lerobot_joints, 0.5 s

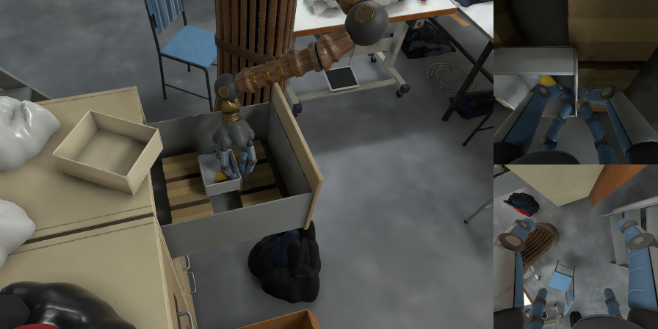R joints -32 116 71 111 63 98 -158, 535 -455 1662, 7 4 -100, -28 -96 -6, 195, tips 0 -110 179, 109 0 179, 0 109 179, -109 0 179. L joints 56 77 -124 108 38 -73 72, 645 363 1088, 32 31 -90, -95 5 -31, 26, tips 0 21 179, 24 0 179, 0 -25 179, -25 0 179. Torso joints 692. Camera 1273 740 2091, -53 -29 -80, -50 87 2
{"right_j1.pos": -32.1, "right_j2.pos": 116.2, "right_j3.pos": 71.4, "right_j4.pos": 111.0, "right_j5.pos": 63.4, "right_j6.pos": 98.0, "right_j7.pos": -157.9, "right_grip.pos": 100, "right_thumb_x.pos": 0.0, "right_thumb_y.pos": -109.6, "right_thumb_z.pos": 178.9, "right_index_x.pos": 109.4, "right_index_y.pos": 0.0, "right_index_z.pos": 179.0, "right_middle_x.pos": 0.0, "right_middle_y.pos": 109.4, "right_middle_z.pos": 179.0, "right_ring_x.pos": -109.4, "right_ring_y.pos": 0.0, "right_ring_z.pos": 179.0, "left_j1.pos": 55.9, "left_j2.pos": 76.8, "left_j3.pos": -124.0, "left_j4.pos": 108.0, "left_j5.pos": 38.1, "left_j6.pos": -73.1, "left_j7.pos": 72.1, "left_grip.pos": 13, "left_thumb_x.pos": 0.0, "left_thumb_y.pos": 20.9, "left_thumb_z.pos": 178.9, "left_index_x.pos": 24.4, "left_index_y.pos": 0.0, "left_index_z.pos": 178.8, "left_middle_x.pos": 0.0, "left_middle_y.pos": -24.6, "left_middle_z.pos": 178.8, "left_ring_x.pos": -24.6, "left_ring_y.pos": 0.0, "left_ring_z.pos": 178.8, "t1.pos": 692.3}

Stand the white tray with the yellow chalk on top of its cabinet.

{"right_j1.pos": -32.1, "right_j2.pos": 116.2, "right_j3.pos": 71.4, "right_j4.pos": 111.0, "right_j5.pos": 63.4, "right_j6.pos": 98.0, "right_j7.pos": -157.9, "right_grip.pos": 100, "right_thumb_x.pos": 0.0, "right_thumb_y.pos": -109.6, "right_thumb_z.pos": 178.9, "right_index_x.pos": 109.4, "right_index_y.pos": 0.0, "right_index_z.pos": 179.0, "right_middle_x.pos": 0.0, "right_middle_y.pos": 109.4, "right_middle_z.pos": 179.0, "right_ring_x.pos": -109.4, "right_ring_y.pos": 0.0, "right_ring_z.pos": 179.0, "left_j1.pos": 55.9, "left_j2.pos": 76.8, "left_j3.pos": -124.0, "left_j4.pos": 108.0, "left_j5.pos": 38.1, "left_j6.pos": -73.1, "left_j7.pos": 72.1, "left_grip.pos": 4, "left_thumb_x.pos": 0.0, "left_thumb_y.pos": 10.9, "left_thumb_z.pos": 179.2, "left_index_x.pos": 15.2, "left_index_y.pos": 0.0, "left_index_z.pos": 179.0, "left_middle_x.pos": 0.0, "left_middle_y.pos": -15.5, "left_middle_z.pos": 179.0, "left_ring_x.pos": -15.4, "left_ring_y.pos": 0.0, "left_ring_z.pos": 179.0, "t1.pos": 692.3}
